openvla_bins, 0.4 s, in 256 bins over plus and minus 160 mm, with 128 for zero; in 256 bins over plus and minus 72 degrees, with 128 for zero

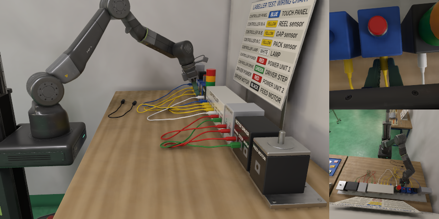R 162 -87 1335, 33 90 30, 6 30 -95, 13. Base. Camera 1242, -1 -95 -30

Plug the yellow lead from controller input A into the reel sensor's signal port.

127 128 128 128 128 128 58 128 128 128
